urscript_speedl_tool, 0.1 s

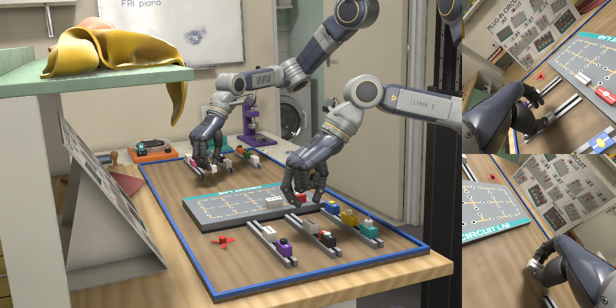R -80 352 1296, 0 100 1, -72 1 -70, 13, tips 15 33 124, 24 61 125, 6 61 125, -10 41 57, -22 41 52. L 132 335 926, 0 100 0, 98 0 20, 26, tips 15 -27 124, 23 -67 125, 6 -68 125, -10 -40 66, -21 -39 60. Base. Camera 424, -2 24 97, 100 6 0

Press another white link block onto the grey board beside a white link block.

speedl(in_tool([0.233, 0.147, -0.002, -0.03, 0.05, -1.09]), a=5) # right
rq_move(254) # right
set_thumb([0.000, 0.000, 0.000]) # right
set_index([0.000, 0.000, 0.000]) # right
set_middle([0.000, 0.000, 0.000]) # right
set_ring([0.001, 0.010, -0.012]) # right
set_little([-0.003, 0.009, -0.006]) # right
speedl(in_tool([-0.019, 0.003, -0.002, 0.07, 0.01, -0.23]), a=5) # left
rq_move(188) # left
set_thumb([0.000, 0.000, 0.000]) # left
set_index([0.000, 0.000, 0.000]) # left
set_middle([0.000, 0.000, 0.000]) # left
set_ring([0.000, 0.000, 0.000]) # left
set_little([0.000, 0.000, 0.000]) # left
set_base([0.000, 0.000, 0.00])
